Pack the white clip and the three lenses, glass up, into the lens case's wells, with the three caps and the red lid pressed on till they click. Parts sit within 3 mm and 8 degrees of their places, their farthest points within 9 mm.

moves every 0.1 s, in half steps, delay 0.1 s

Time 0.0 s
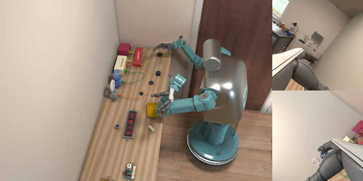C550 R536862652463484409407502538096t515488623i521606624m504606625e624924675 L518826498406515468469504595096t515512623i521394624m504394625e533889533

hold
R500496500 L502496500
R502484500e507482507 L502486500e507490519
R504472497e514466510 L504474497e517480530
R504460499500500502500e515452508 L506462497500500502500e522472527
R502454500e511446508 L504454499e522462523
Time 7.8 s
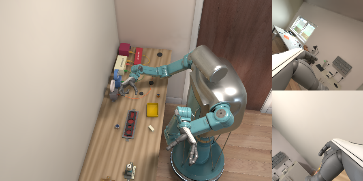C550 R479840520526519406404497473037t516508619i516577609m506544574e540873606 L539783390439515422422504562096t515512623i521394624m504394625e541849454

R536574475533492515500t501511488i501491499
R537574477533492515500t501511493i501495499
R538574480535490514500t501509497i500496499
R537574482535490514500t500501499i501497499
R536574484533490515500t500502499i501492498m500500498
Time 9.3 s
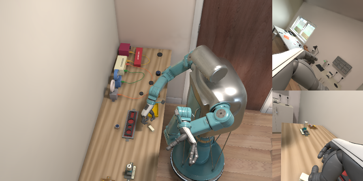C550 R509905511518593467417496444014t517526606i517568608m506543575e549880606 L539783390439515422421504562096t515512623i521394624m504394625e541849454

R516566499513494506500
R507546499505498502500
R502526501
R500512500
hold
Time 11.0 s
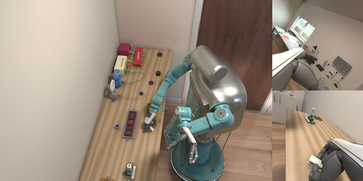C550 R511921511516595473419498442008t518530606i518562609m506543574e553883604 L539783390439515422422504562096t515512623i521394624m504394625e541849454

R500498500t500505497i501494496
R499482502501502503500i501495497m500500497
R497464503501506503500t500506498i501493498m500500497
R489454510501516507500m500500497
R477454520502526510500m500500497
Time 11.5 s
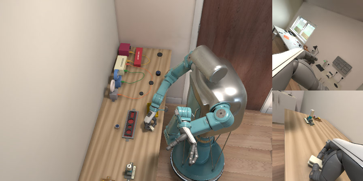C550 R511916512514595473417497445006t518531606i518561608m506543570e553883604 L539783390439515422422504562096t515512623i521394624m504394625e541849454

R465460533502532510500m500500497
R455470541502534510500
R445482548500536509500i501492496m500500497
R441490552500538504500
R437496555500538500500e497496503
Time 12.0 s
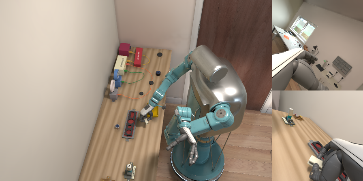C550 R499908522497596473404489473006t518532606i518561608m506544566e555884605 L539783390439515422422504562096t515512623i521394624m504394625e541849454

R434500553499538497500m500501498e490494502
R433506555496536494500
R436512554493534490500
R446518546493530490500
R461522533495524491500
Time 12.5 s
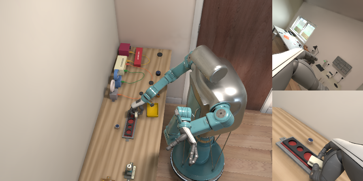C550 R481909537493596471400495506007t518532606i518561608m506544563e553882605 L539783390439515422422504562096t515512623i521394624m504394625e541849454

R478522519498514495500
R490518508
R497510503
hold
hold
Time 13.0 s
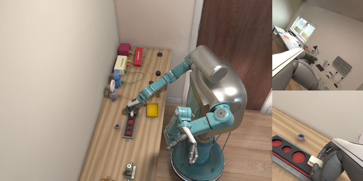C550 R477914540494595470401499515007t518532606i518561608m506544563e553883604 L539783390439515422422504562096t515512623i521394624m504394625e541849454

R500500500
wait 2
R500502500499502502500
R499506502497502501500
R499508502
R499510502
R500510500
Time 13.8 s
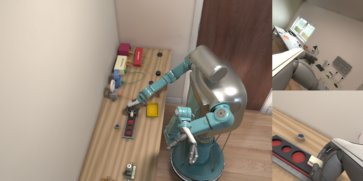C550 R476915540493595469401498516007t518532606i518561608m506544563e554883604 L539783390439515422422504562096t515512623i521394624m504394625e541849454

R500510500
R500508500
R500508500
R501506498t500503499i501496499
Rt499500500i500499500
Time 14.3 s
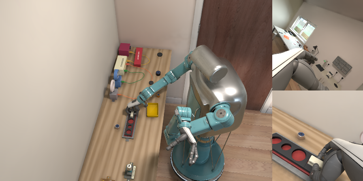C550 R476917540493595469401498516007t518532606i518561608m506544563e554884604 L539783390439515422422504562096t515512623i521394624m504394625e541849454

R500500500t500499500i500501500
Rt500498500i500501499
Rt500497499i500502499
Rt500497500i500503500
Rt500496500i500504500
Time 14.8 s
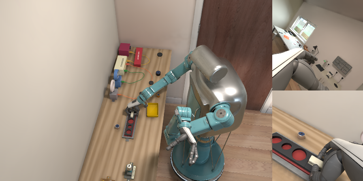C550 R477917540493595469401498516012t517528606i518565608m506544563e554884604 L539783390439515422422504562096t515512623i521394624m504394625e541849454

Rt500499500m500499504
Rm500499507
Rm500499507
Rm500500506
Rm500500504
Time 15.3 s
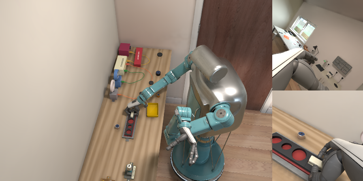C550 R477917540493595469401498516013t517527606i518567608m506543571e554884604 L539783390439515422422504562096t515512623i521394624m504394625e541849454

Rm500500503
R498490499500502500500t499494501i499505500
R494474495500504500500t499492502i499506500
R481466480500512500500t499494501
R460472462500524500500t500497499
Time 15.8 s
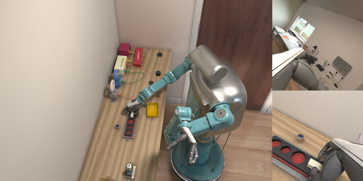C550 R473912538491595469403498523023t516520607i517573608m506543574e552883601 L539783391439515422421504562096t515512623i521394624m504394625e541849454

R445480448500532500500
R437490440502536501500t500500499e443474408
R432498436502538501500e438458410
R430504437501538503500e445452398
R440512444501534503500
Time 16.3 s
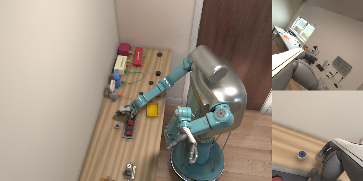C550 R457911523483595474414498551024t517520606i517573608m506543574e538875576 L539783391439515422421504562096t515512623i521394624m504394625e541849454

R455520455500528500500
R471524471500520500500e478458442
R486522487499510502500e486474474
R495516498499504502500e494490493
hold
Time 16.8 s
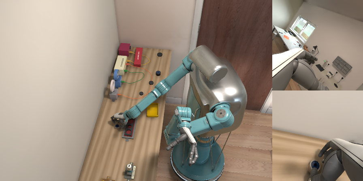C550 R450916517478595477423498564023t517520606i517573608m506543574e533867562 L539783390439515422422504562096t515512623i521394624m504394625e541849454

hold
hold
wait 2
R500512500
R500522500e496496498
R500522500e494494499
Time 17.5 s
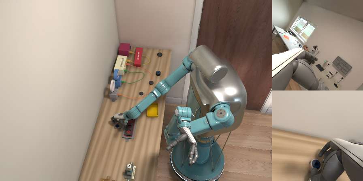C550 R450919516478595477423498564023t517520606i517573608m506543574e533866562 L539783390439515422422504562096t515512623i521394624m504394625e541849454

R499516502502500501500t500502500i500497499e494494499
R500512500t500504500i500495499e496496500
R500506500t500505500i500495500e496496500
Ri501495500
Rt500500501i500500501
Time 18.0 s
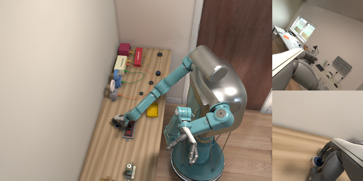C550 R450921517478595478423497564017t517524606i517568608m506543574e532865562 L539783390439515422422504562096t515512623i521394624m504394625e541849454

Rt500501500i500498499
Rt501504498i501495497m500500497
R500498500t501507497i502492496
R501482498i501493497m500500497
R506466496500498500500t500508498i501491498m500500497e488494521
R524456487500496500500m500500497e491500529
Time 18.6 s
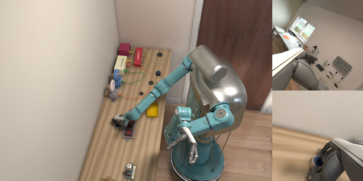C550 R450919516478595478423497564016t517524606i517568607m506543571e531865564 L539783390439515422422504562096t515512623i521394624m504394625e541849454

R544456476500492500500m500500497
R563472463501490498500m500500497
R573488456501490498500
R565502459500492500500m500500497
R550510468500494500500
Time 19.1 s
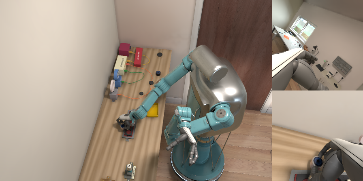C550 R465911508480595476418497557016t517524607i517567608m506543566e534870567 L539783390439515422421504562096t515512623i521394624m504394625e541849454

R531514481500496500500
R515514491m500501498
R505508498
hold
hold
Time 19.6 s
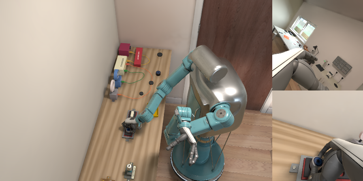C550 R470914504480595476417497556017t517524607i517567608m506544563e537872566 L539783390439515422422504562096t515512623i521394624m504394625e541849454

hold
hold
hold
R499500502
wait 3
R500502500
R500506500
R501508498501500498500
R501508498
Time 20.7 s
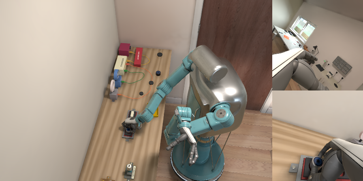C550 R470915504481595476417497556017t517524607i517567608m506544563e537872566 L539783390439515422422504562096t515512623i521394624m504394625e541849454

R500508500
R500510500
R500510500
R500508500
R500506500t500504498i501496498
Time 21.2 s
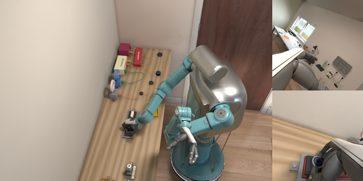C550 R470917504481595476417497556017t517524607i517567608m506544563e537872565 L539783390439515422422504562096t515512623i521394624m504394625e541849454

Rt501500500i500499500
Rt500499500i500501500
Rt500498500i500502500
Rt499497500i500502500
Rt499496501i499503500
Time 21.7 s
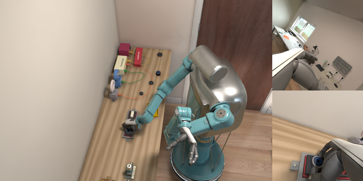C550 R470918504481595476417497556019t517523607i517569608m506544563e537872565 L539783390439515422422504562096t515512623i521394624m504394625e541849454

Rt499496500i499503500
Rt500499500i500503500m500499504
Rt500500499
Rm500499505
Rm500500504
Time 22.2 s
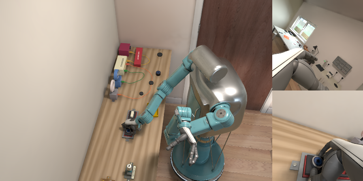C550 R470918504481595476417497556024t517520607i517573608m506543566e537872565 L539783390439515422422504562096t515512623i521394624m504394625e541849454

Rm500500505
Rm500500505
hold
Rm500500502
R500488500t499496500i499505499m500501501
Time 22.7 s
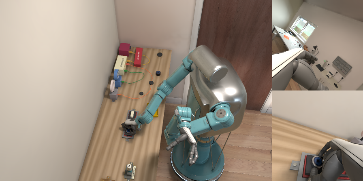C550 R470918504481595476417497556023t517520606i517573608m506543573e537872565 L539783390439515422422504562096t515512623i521394624m504394625e541849454

R501468503
R500448515m500500501e484492521
R498434534i500501500e480490539
R498436558500502500500e483496556
R497448582e491502573
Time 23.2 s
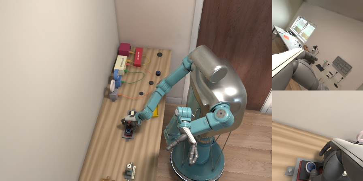C550 R470906509481595476417497556029t516516607i516578607m506543574e534871573 L539783390439515422422504562096t515512623i521394624m504394625e541849454

R496464599e498504585
R496478606500502500500e505504590
R497490608
R498496609501502498500
R503498609
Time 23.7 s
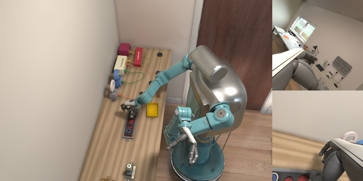C550 R469898537480595476418497557029t516516607i516578607m506543574e536872598 L539783390439515422422504562096t515512623i521394624m504394625e541849454

R510500608500502500500e532492594
R518500605e537486596
R527500605500502500500e544482595
R534500604
R539500602500504500500
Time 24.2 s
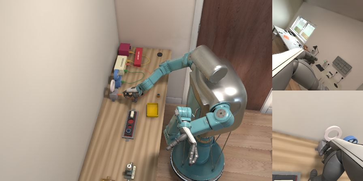C550 R474898566480595476419497558029t516516607i516578607m506543574e548869624 L539783390439515422422504562096t515512623i521394624m504394625e541849454

R545500600
R548500597
R553500597501502498500e565422589
R558500595e562398586
R559500588500502500500e554374575
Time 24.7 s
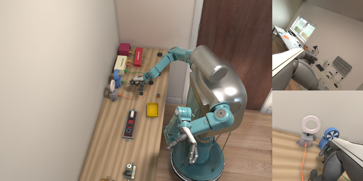C550 R487898592479595477420497560029t516516607i516578607m506543574e566851648 L539783390439515422422504562096t515512623i521394624m504394625e541849454

R556500579500502500500e532346559
R554500573
R556502574e485312504
R563502579501502498500
R566502587500504500500
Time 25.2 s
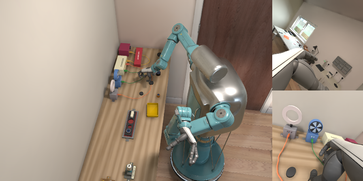C550 R503899613479595477421497561029t516516607i516578607m506543574e568806655 L539783390439515422422504562096t515512623i521394624m504394625e541849454

R567508588500504500500
R567514588e539456496
R566520585e555486505
R566534581501502498500e560508514
R563548575501504498500e550528516
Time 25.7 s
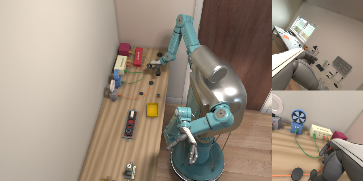C550 R521902636478595477422497562029t516516607i516578607m506543574e579796654 L539783390439515422422504562096t515512623i521394624m504394625e541849454

R546556554e535542516
R529554533e518546513
R515542516e509538509
R506526507e502526505
R502512501
